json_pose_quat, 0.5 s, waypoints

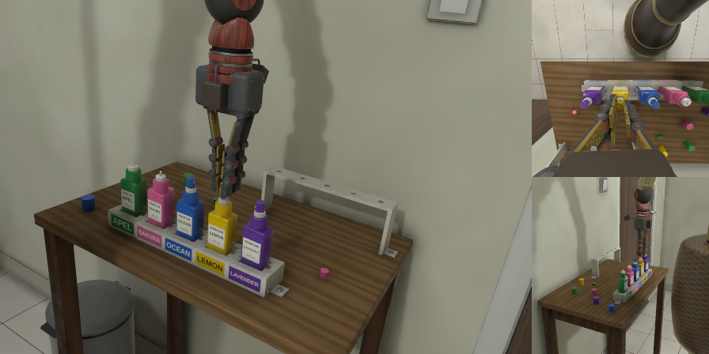R 512 -172 161, 0 0 -100, -32 95 0, 12. Base. Camera 110 -671 433, 65 66 -38, 73 -68 9
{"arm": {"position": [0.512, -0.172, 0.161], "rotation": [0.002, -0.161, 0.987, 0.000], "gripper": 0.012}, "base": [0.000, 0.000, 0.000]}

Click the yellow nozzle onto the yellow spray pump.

{"arm": {"position": [0.507, -0.169, 0.142], "rotation": [0.001, 0.031, 1.000, 0.000], "gripper": 0.007}}
